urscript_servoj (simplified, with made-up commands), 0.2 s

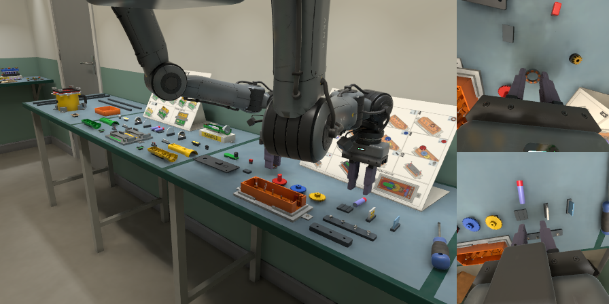R joints -1 1 -11 93 34 -92 -23, 415 -221 882, 0 0 -100, 0 -100 0, 30. L joints 15 -1 -18 67 -23 -81 -50, 478 101 837, 0 0 -100, 100 -1 0, 31. Torso joints 607. Base. Camera -362 -514 1245, 67 66 -34, 70 -71 0
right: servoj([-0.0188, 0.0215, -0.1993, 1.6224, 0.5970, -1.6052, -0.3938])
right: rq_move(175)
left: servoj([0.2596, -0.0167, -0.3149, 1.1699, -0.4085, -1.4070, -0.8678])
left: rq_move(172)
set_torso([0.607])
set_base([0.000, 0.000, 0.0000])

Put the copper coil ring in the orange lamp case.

right: servoj([-0.0199, 0.0223, -0.1995, 1.6236, 0.5971, -1.6054, -0.3938])
left: servoj([0.1897, -0.0362, -0.3411, 1.3118, -0.4139, -1.4970, -0.8265])
left: rq_move(200)
